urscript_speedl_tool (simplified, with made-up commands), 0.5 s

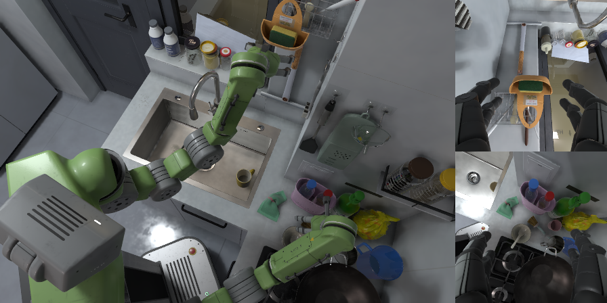R 294 1044 200, 10 95 29, 99 -11 1, 126, tips 18 -74 147, 18 74 147, -18 74 147, -18 -74 147. L 114 731 626, 30 64 70, -92 0 39, 104, tips 19 60 147, 18 -60 147, -18 -60 147, -18 60 147. Camera 2217, -1 91 40, 100 1 0

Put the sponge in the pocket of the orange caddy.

halt
